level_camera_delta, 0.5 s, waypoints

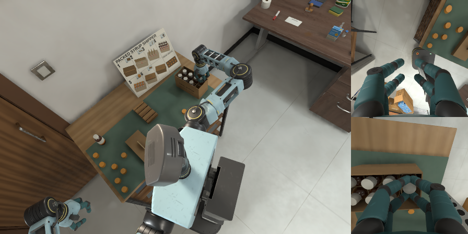R 50 1009 802, 5 100 -1, 77 -4 -64, 0, tips 19 -4 131, 19 7 131, -19 5 131, -19 -6 131. L -474 819 21, 0 100 0, 37 0 93, 20, tips 19 18 131, 19 -18 131, -19 -18 131, -19 18 131. Base. Camera 1148, -11 88 47, 99 12 0

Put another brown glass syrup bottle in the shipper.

R500520499500500500501t500511494i500484491m500483491r500516492 L500500500500500500501t500500500i500499500m500499500r500501500
